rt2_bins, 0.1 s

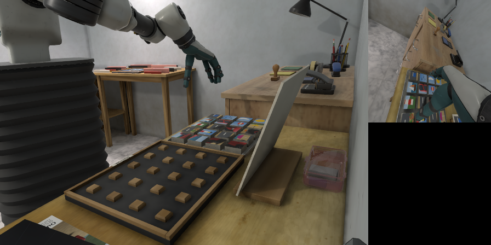R 415 -380 167, 1 -2 -100, 100 -2 1, 96, tips 15 -12 123, 21 106 124, 4 106 125, -13 107 122, -28 104 102. Base. Camera -139 -1047 292, 56 78 -29, 80 -59 -5

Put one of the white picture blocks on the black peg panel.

0 128 128 126 130 129 128 0 128 128 128 128 128 128 128 128 128 128 128 128 128 128 128 128 128 128
